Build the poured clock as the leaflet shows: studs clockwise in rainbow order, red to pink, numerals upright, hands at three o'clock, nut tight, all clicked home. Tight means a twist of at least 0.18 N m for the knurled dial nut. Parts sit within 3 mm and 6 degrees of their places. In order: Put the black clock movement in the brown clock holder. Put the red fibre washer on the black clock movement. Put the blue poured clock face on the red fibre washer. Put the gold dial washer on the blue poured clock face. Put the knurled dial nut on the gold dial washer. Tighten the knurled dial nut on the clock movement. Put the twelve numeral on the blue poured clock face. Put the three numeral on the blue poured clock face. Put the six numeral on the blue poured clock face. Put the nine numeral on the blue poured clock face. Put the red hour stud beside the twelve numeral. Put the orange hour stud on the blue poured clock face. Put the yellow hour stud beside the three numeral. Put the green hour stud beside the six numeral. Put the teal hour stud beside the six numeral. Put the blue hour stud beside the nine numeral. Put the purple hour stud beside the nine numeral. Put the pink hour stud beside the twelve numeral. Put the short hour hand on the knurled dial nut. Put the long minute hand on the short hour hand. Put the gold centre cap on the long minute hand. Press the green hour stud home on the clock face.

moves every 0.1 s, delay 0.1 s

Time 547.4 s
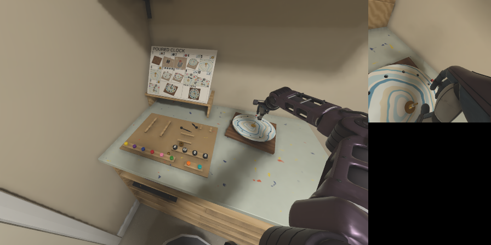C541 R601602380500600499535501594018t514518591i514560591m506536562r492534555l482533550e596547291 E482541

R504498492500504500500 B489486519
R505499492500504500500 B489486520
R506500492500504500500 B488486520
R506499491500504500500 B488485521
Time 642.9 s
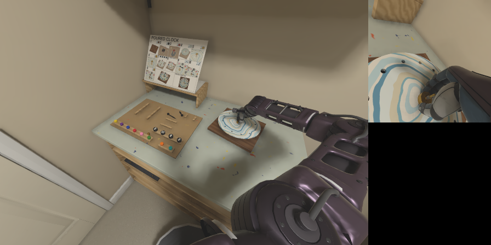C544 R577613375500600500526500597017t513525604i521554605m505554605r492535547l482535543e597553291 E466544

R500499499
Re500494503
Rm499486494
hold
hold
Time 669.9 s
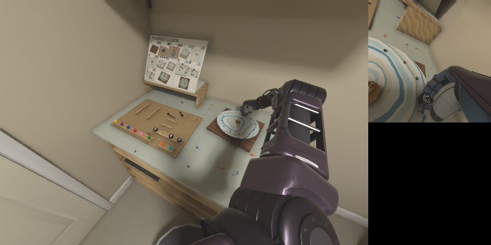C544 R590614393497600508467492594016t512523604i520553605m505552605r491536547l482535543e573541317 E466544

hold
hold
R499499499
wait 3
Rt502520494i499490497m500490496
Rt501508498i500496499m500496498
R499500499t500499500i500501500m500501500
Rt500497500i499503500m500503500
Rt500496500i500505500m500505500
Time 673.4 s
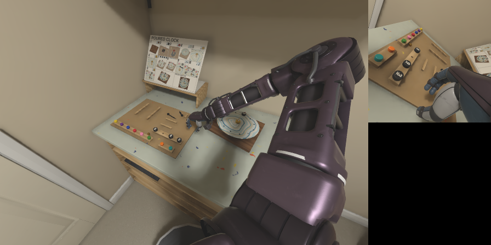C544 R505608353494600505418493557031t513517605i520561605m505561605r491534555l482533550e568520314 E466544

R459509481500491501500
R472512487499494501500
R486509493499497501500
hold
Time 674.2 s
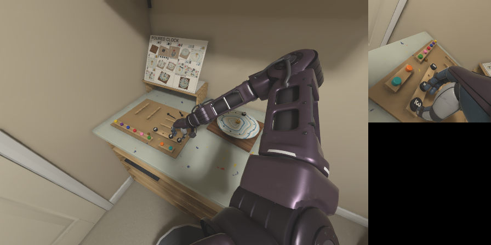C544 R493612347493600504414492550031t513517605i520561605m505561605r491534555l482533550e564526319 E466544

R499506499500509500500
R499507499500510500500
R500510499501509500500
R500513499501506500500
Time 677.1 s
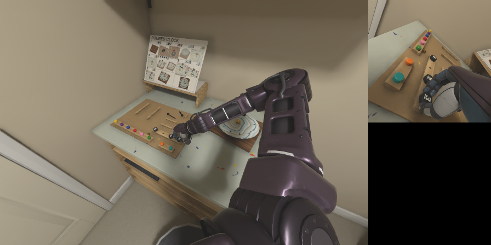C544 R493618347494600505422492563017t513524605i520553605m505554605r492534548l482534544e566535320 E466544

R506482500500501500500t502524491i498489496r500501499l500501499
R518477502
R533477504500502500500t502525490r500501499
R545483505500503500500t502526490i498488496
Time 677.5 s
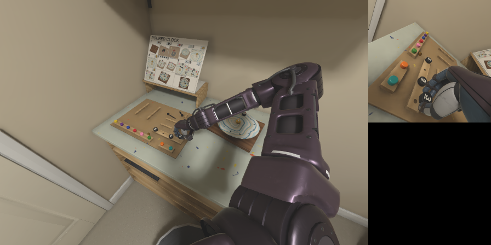C544 R498611348494600505423492563017t513524605i520553605m504554605r492535548l482535543e572529315 E466544

R552490505500503500500
R555494506500503500500
R556496507500503499500
R557498507500504499500
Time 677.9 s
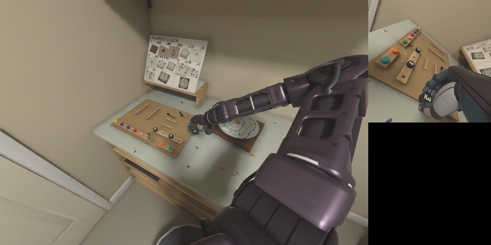C544 R518607350493600505426491566017t513525605i521553605m504554605r492536547l482535543e581522303 E466544

R557500507500504499500
R557500508500504499500
R557500508500503499500
R556500507500503499500
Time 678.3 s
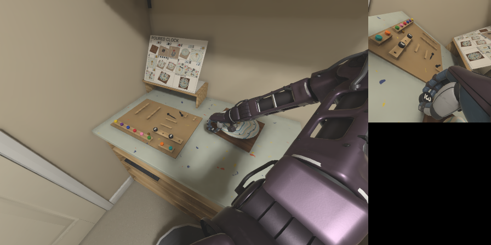C544 R540607354493600506429491570016t513525605i521553605m504554605r492536547l482535543e583515298 E466544

R556500507500503499500
R556499507500503499500
R556500507499503499500
R556501507499503499500
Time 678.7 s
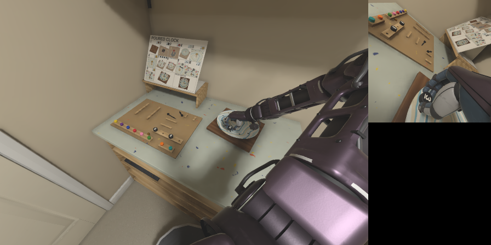C544 R563607357494600506432491573016t513525605i521553605m504554605r492536547l482535543e583514297 E466544

R555502507500503499500
R552503507500504499500
R545507505
R533510504500502499500
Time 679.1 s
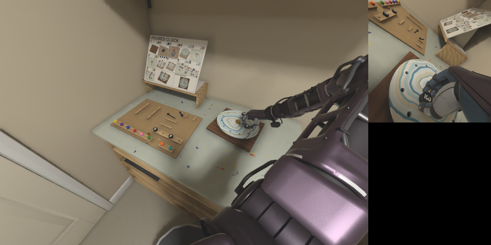C544 R585608360494600506435492576016t513525605i521553605m504554605r492536547l482535543e585520299 E466544

R519510502
R507505501
R501501499500501500500
hold
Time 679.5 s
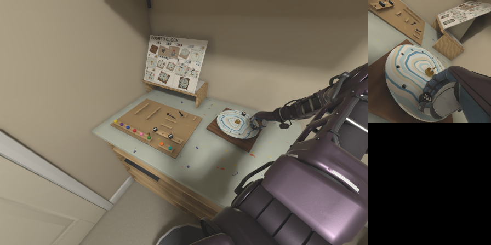C544 R592611361495600506436492576016t513525605i521553605m504554605r492536547l482535543e586525299 E466544

hold
R499500500
hold
R499500500500499499500
R499500500500497499500
R499501500500496500500
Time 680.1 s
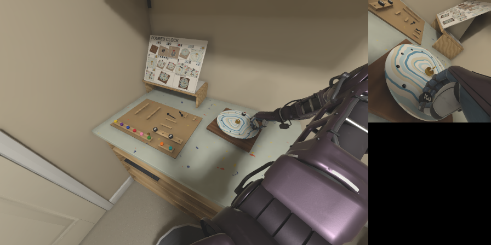C544 R592611361495600506436492576016t513525605i521553605m504554605r492536547l482535543e586525300 E466544

R500501500500495500500t501525490i497487495
R499501499
R499502499
hold
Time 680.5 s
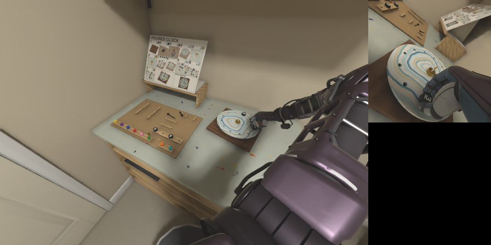C544 R592612361495600505432493573017t513525605i519553605m504554605r492536547l482535543e587526300 E466544

hold
hold
R499500500
R500502499
R500503499501499500500
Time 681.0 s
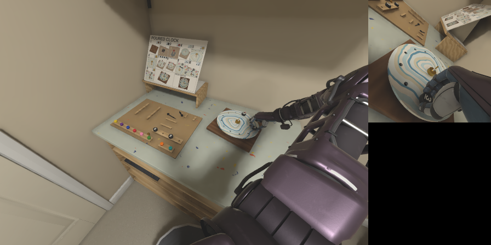C544 R592612361495600506432493573017t513525605i519553605m504554605r492536547l482535543e587527300 E466544

R500505499
R500506500
R500507500
R500509500
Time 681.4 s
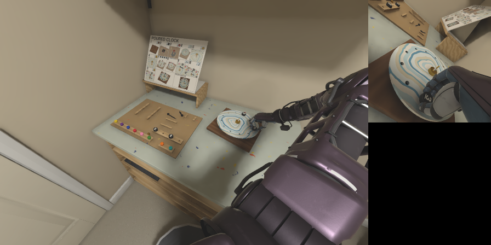C544 R593613361495600507431492572017t513525605i519553605m504554605r492536547l482535543e588528301 E466544

R500510500
R500510500
R500510500
R500501501
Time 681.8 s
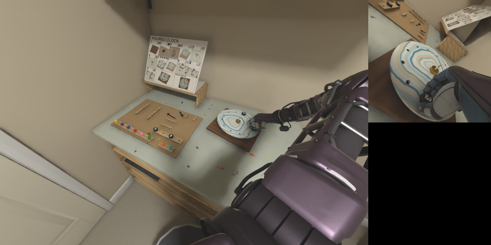C544 R593614361495600507431491572017t513525604i519553605m504554605r492536547l482535543e588530301 E466544

Rt503526490i499488496
R499500500
hold
hold
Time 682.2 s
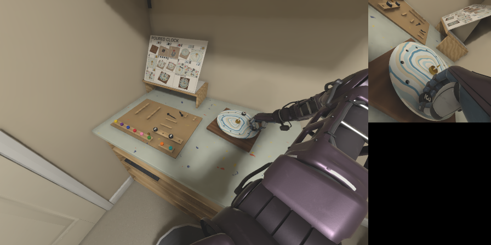C544 R593614361495600506431492572016t513525604i520553605m504554605r492536547l482535543e587528300 E466544

R499502500
R499500500
hold
hold
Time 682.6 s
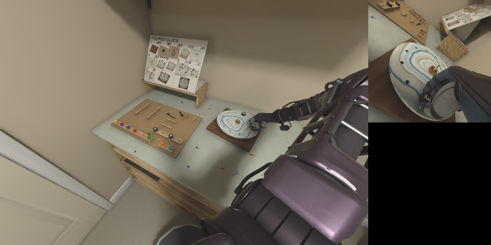C544 R592614361495600506431492572016t513525604i520554605m504554605r492536547l482535543e587528300 E466544

hold
R499499500500500500500
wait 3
Rt501522492i498489496m500489495
Rt500509498i499495499m500495499
Rt500499500i500501500m500501500
Rt500497500i500503500m500503500
R499500499t500496500i500505500m500505500
Rt500493500i500508500m500508500r500500502l500499503
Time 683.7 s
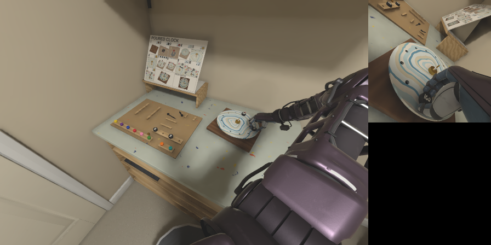C544 R592614361495600506431492572022t513522605i520556605m504557606r492536547l482535543e587528300 E466544

Rt499493500i500506500m501505500r500499503
Rt499493500i500503500l501498505
Rt499495499r500498505l500500503
Rr500499504
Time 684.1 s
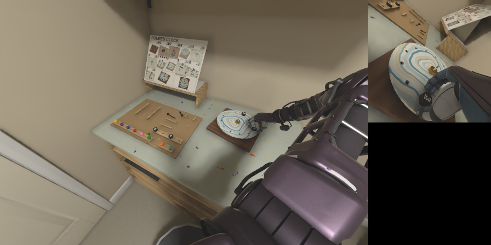C544 R592614361495600506431492572034t513515604i520562605m505562606r492535551l482533547e587528300 E466544

Rt500501500r500500503l500500501
R499493499r500500502l500500501
R499484499t500503501r500500502
R499475499l500500501
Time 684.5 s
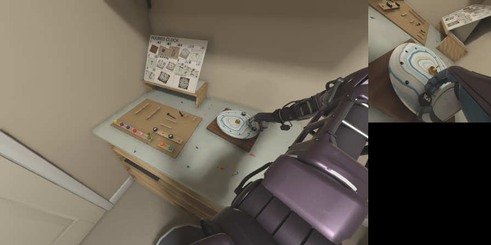C544 R593611360495600506431492572034t513516604i520562605m505562606r492534554l482534548e587526300 E466544

R498470500t500501500l501499502
R499472500
R499478499
R499487499
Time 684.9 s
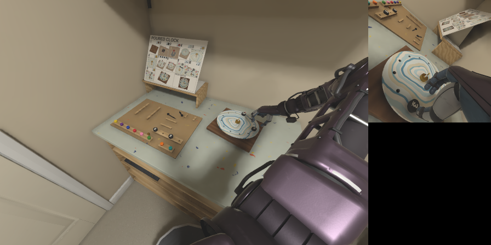C544 R593601361495600506431492572033t513517605i520562605m505562606r492534555l482533550e584519298 E466544

hold
hold
hold
hold
B501501499
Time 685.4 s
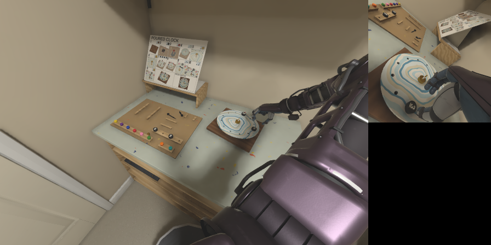C544 R592600361495600506431492572033t513517604i520562605m505562606r492534555l482533550e584518298 E466544

B507506494
B517514485
B528523476
B537531468
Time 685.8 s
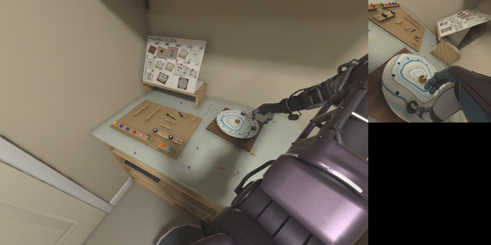C544 R592600361494600506431492572033t513517604i520562605m505562606r492534555l482533550e582518299 E466544

B544536463
B550540458
B553542455
R499500501 B552542455
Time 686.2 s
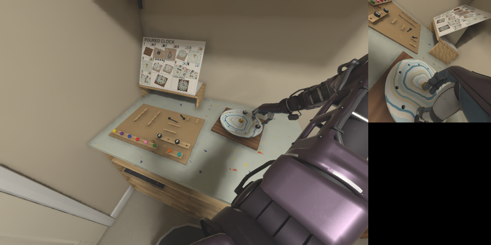C544 R592599361495600506431492572033t513517604i520562605m505562606r492534555l482533550e584518298 E466544

B550540458
B546537462
B539532467
B530525474
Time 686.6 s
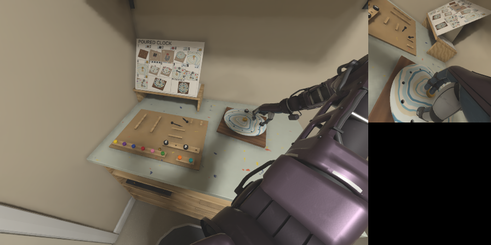C544 R593599361495600506431492572033t513517604i520562605m505562606r492534555l482533550e585518298 E466544

B520517482
B510508491
hold
hold
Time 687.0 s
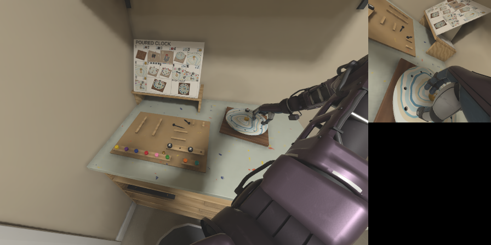C544 R593600361495600506431492572033t513517604i520562605m505562606r492534555l482533550e585519298 E466544

hold
hold
hold
hold
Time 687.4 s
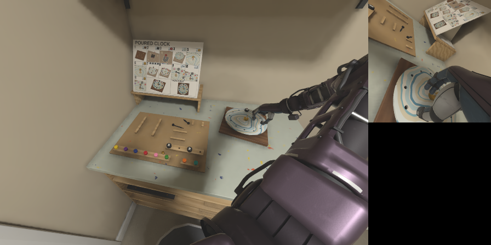C544 R593599361495600506431492572033t513517604i520562605m505562606r492534555l482533550e584518298 E466544

hold
R487500497500498500500t500501500i500499500m500499500
R473499494500495500500
R458499492500492500500
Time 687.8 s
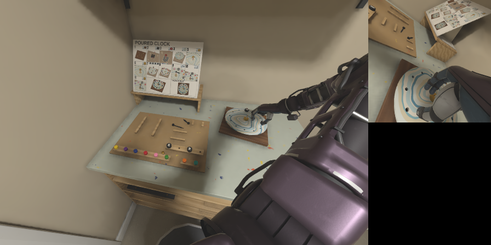C544 R588600360495600506429492570032t513517604i520561605m505562606r492534555l482533550e583516298 E466544

R449499490500490500500
R443500489500489500500
R441500488500489500500
R442500488500489500500
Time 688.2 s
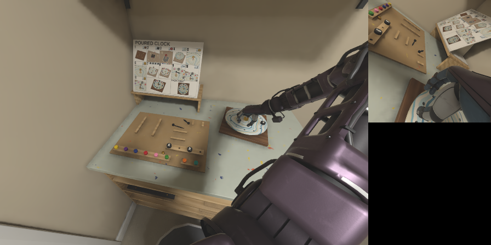C544 R567600356494600505420492560031t513518605i520561605m505561606r492534555l482533550e580510297 E466544

R442500488500489501500
R441501488500488501500
R441502488500488500500
R442502489500489500500
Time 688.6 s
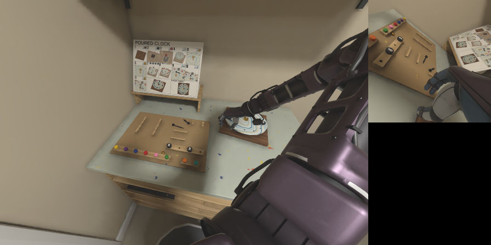C544 R544600351494600504411493546031t513518605i520561605m505561606r492534555l482533550e576508299 E466544

R442502489499489501500
R442502488499489501500
R442503488500489501500
R442504489500489500500
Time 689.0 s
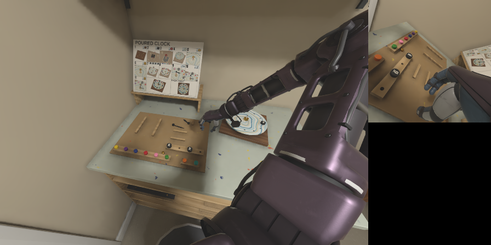C544 R521601347493600502406493532031t513518605i520561605m505561606r492534555l482533550e569508305 E466544

R442505489500489501500
R442506489500489501500
R443508489500489501500
R444511489500489501500
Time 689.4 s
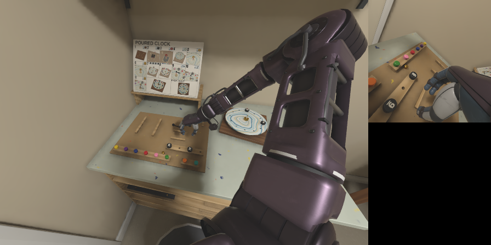C544 R498604342493600501402493517031t513518605i520561605m505561606r492534555l482533550e558511314 E466544

R447515490500490501500
R460517492501492501500
R475518495501494501500
R489512498
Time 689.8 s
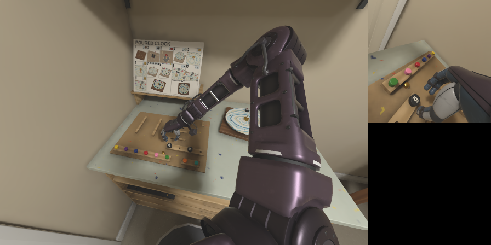C544 R481611339493600500400493504031t513518605i520561605m505561606r492534555l482533550e547518322 E466544

R496505499500499501500
hold
hold
hold
R500501499500503500500
